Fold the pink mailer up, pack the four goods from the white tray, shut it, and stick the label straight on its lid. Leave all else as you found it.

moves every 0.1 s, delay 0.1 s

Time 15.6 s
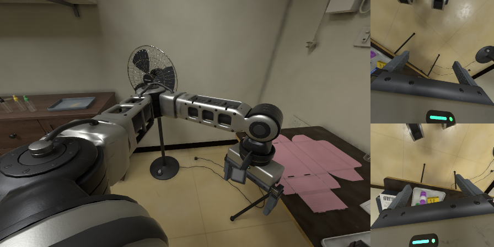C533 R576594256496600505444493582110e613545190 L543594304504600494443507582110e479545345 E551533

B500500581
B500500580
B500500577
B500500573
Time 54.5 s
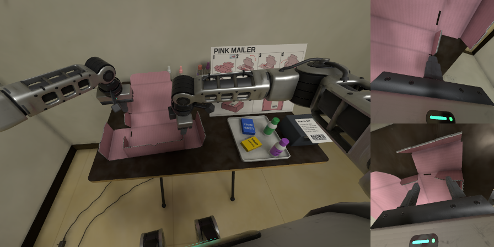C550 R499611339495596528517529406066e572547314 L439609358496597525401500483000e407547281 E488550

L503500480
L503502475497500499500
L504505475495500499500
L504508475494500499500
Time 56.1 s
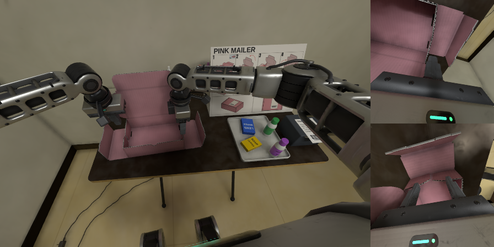C550 R498614340500600499517499401065e565548315 L436604337498598520401502483000e393545270 E488550

L454501494505501499500
L456508495505501500500e481497471
L462517497506500500500e486500475
L477531500506500500500
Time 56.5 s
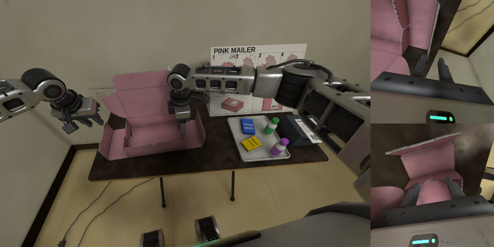C550 R498614340500600499517500401065e565548316 L417605334499596527401503484030e383543257 E488550

L492539502505500500500
L499528502503500500500
hold
L500501501
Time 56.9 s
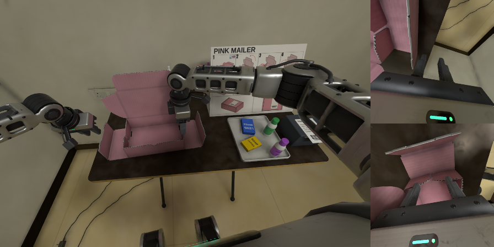C550 R498614340500600499517499401065e565548315 L411617334499594534401505484030e382548252 E488550

hold
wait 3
L500501502
hold
hold
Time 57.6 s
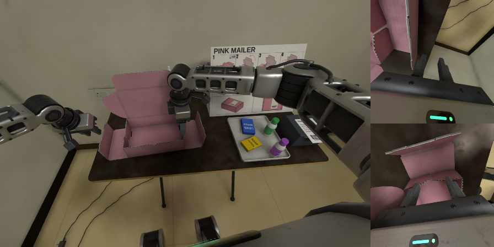C550 R498614340500600499517499401065e565548315 L411618334499594534401505484030e382548252 E488550

hold
R501513498499500500509 L502521501
R501514499 L506538501
L514531502
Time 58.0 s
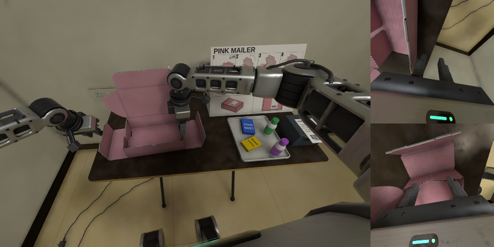C550 R498613340499600500517500401073e565548316 L412623334499594534401505484030e383549253 E488550

R502516499498500499500 L521510504500500499500
L517495504501501496500
L509488503501503493500
L510485503501505488500e494492495
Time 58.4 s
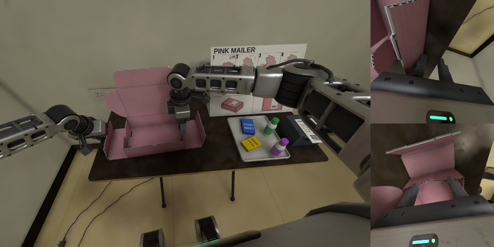C550 R498613340499600500517500401073e565548316 L417626335502594535401508485029e386553255 E488550

L513484504502506484500
L517483505503506483500
L521483506503507483500
L524486507503507482500
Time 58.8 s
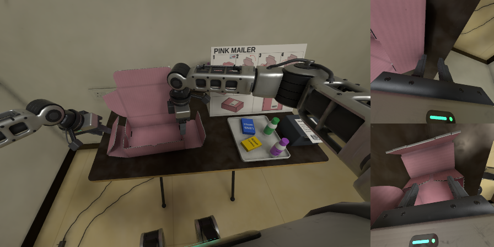C550 R498613340499600500517500401073e565548316 L422618337524590537404529493029e383551252 E488550

L525490507503506482500
L524492506503506483500
L522493506503506484500
L520492506502504489500
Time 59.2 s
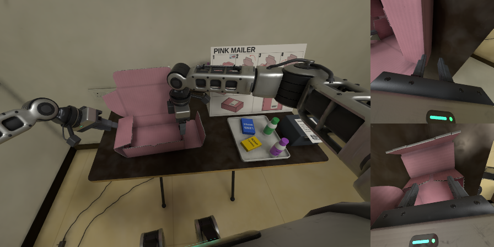C550 R498613340499600500517500401073e565548316 L431613339549579537415552504030e383553251 E488550

L519493505501502495500
L521496505500501498500
L522500506
L514501505
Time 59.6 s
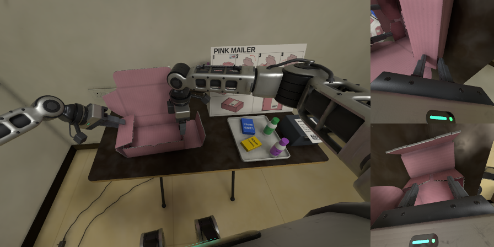C550 R498613340499600500517500401073e565548316 L440610340556574537419558507030e385555253 E488550

L505502502
hold
L500502501
hold
hold
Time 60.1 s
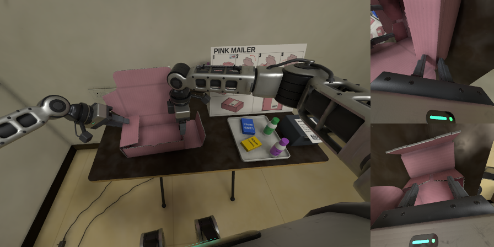C550 R498613340499600500517500401073e565548316 L442610341556574537419558507030e386556255 E488550

L500502502
L499503502e499497501
hold
hold
hold
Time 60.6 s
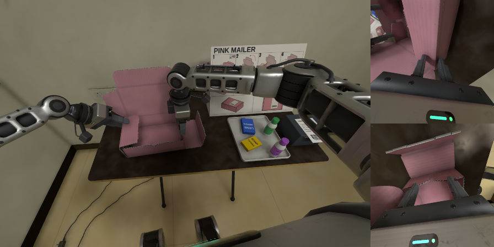C550 R498613340499600500517500401073e565548316 L442610341556574537419558507030e386555255 E488550

L503506501501497508500
L505511501501495514500
L505510501501495513500
L502509502501496511500
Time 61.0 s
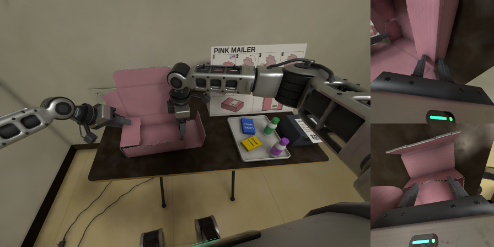C550 R498613340499600500517500401073e565548316 L443612341547579540413549504030e386553257 E488550

L500508503502496510500
L500508503502496510500
L501511503502495512500
L501514504502493515503
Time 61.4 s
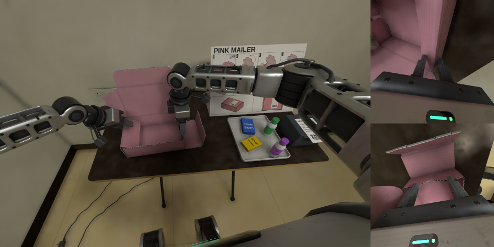C550 R498613340499600500517500401073e565548316 L444615341531584545406535500030e387552259 E488550

L501517504503492516500
L501518505504492516500
L500519505503492515500
L499517504502492514500
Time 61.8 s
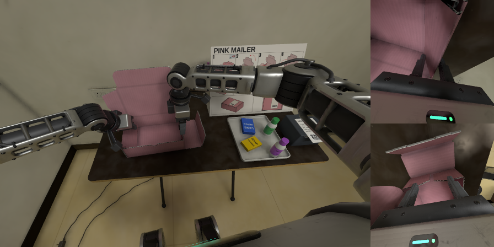C550 R498613340499600500517500401073e565548316 L444621342506585552401513490033e392556264 E488550

L497511503501495509500
L495506502500498503488
L493503501
L494502501500500500484
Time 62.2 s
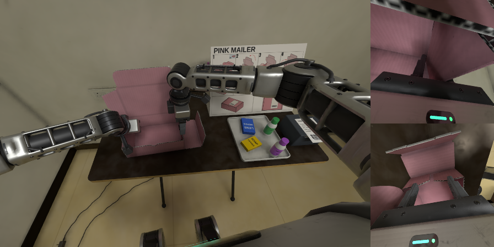C550 R498613340499600500517500401073e565548316 L444625343491584553401500483024e397559268 E488550

L494502501
L498502502500500500500
L498502502501500500500
L498503502502500501497
